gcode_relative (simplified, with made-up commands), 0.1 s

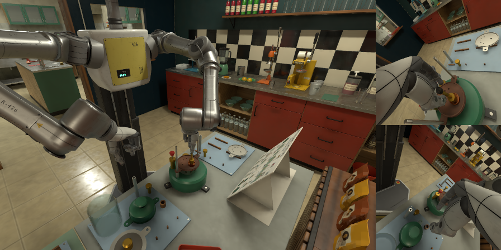R 493 -284 304, 0 0 -100, -24 97 0, 21, tips 14 25 134, 16 77 136, 7 47 80, -11 43 71. L 548 3 212, -1 -2 -100, 69 -72 0, 26, tips 15 -30 134, 25 -72 135, 7 -71 135, -11 -43 71. Base. Camera 980 -506 700, -59 65 -48, 74 67 0

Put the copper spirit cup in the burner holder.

T1 G91 G1 X0.0 Y0.0 Z0.0 A0.0 B0.0 C0.0 S20.3
T2 G91 G1 X0.0 Y-1.1 Z0.7 A-0.3 B-0.1 C-11.5 S26.0
